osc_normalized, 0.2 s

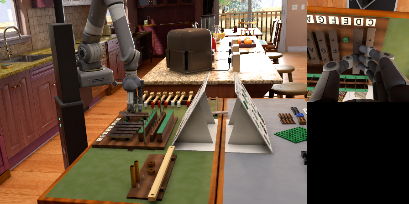R 180 -318 94, 0 0 -100, 60 80 0, 3, tips 0 -14 176, 30 12 178, 0 12 178, -30 12 178. Base. Camera -430 -1982 627, 38 88 -27, 91 -41 -6

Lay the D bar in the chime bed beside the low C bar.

[0.000, 0.000, -0.028, 0.000, 0.000, 0.000, 1.00, 0.000, 0.000, 0.000, 0.000, 0.000, 0.000, 0.000, 0.000, 0.000, 0.000, 0.000, 0.000, 0.000, 0.000, 0.000]
